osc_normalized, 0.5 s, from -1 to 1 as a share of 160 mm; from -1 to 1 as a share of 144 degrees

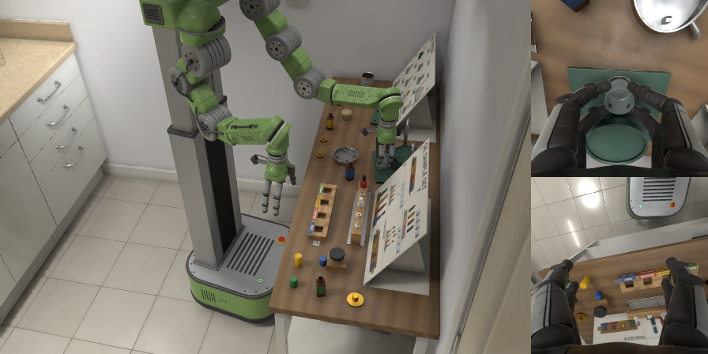R 345 -303 168, 0 0 -100, 0 100 0, 126, tips 18 -74 147, 18 74 147, -18 74 147, -18 -74 147. L 579 131 51, 0 0 -100, -37 93 0, 21, tips 19 18 146, 18 -19 146, -18 -19 146, -18 19 146. Base. Camera 875 -1453 1350, -34 67 -66, 91 40 -6

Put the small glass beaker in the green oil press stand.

[0.000, 0.000, 0.000, 0.000, 0.000, 0.000, -1.00, 0.000, 0.000, 0.000, 0.000, 0.000, 0.000, 0.000, 0.000, 0.000, 0.000, 0.000, 0.000, 0.000, -0.003, -0.020, 0.000, 0.000, 0.000, 0.60, 0.004, 0.056, 0.015, -0.006, -0.074, 0.022, -0.006, -0.063, 0.015, -0.006, 0.068, 0.021, 0.000, 0.000, 0.000]
